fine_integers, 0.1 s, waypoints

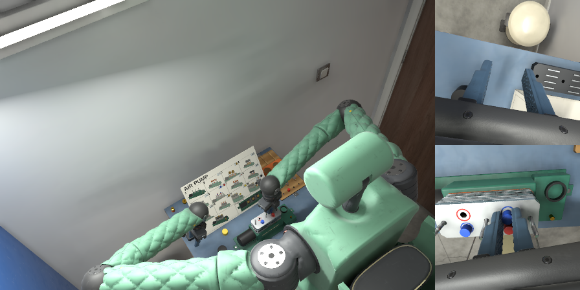R 454 -35 131, -1 0 -100, 17 -99 0, 13. L 535 339 124, 0 27 -96, 100 0 0, 42. Base. Camera -205 496 1636, 58 -28 -76, -53 -84 -10
45354,-3483,13138,31265,2703,-100,1349,53534,33851,12418,-20764,-20746,-2927,4163,0,0,0

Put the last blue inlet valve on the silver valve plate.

45397,-3499,12584,31281,2794,-110,935,53545,33828,12396,-20766,-20745,-2920,4163,46,-1,0
